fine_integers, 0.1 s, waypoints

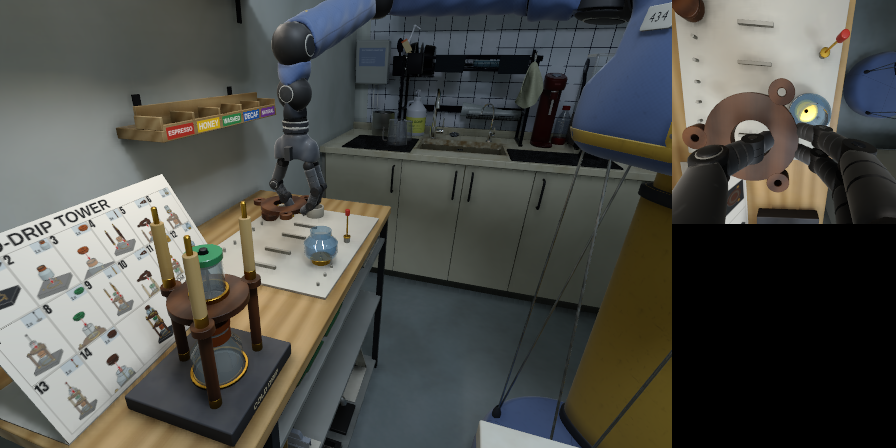R 770 -328 171, 0 -1 -100, -84 54 0, 23, tips 0 -23 176, 15 22 177, -15 22 178. Base. Camera 873 518 492, -21 -89 -40, -97 23 1
77001,-32785,17098,15044,-27539,71,2261,0,-2279,17569,1517,2248,17747,-1517,2216,17770,0,0,0

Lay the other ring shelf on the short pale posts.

79222,-26160,20793,14911,-27574,-24,802,0,477,16279,1517,74,16904,-1517,87,16936,2,5,1
